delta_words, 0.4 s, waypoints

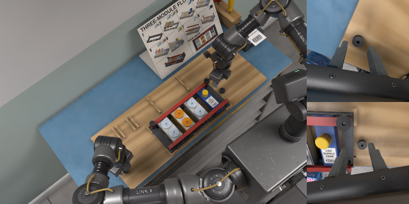R 181 1395 768, 0 100 0, 59 0 81, 41. L -249 1433 381, 1 100 0, 60 0 80, 41. Base. Camera 1499, -8 90 43, 100 9 0

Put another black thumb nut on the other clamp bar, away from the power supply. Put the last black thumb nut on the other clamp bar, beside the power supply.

R right 13 down 8 near 4 ccw 45 L down 8 away 1 tipleft 1 B500500500
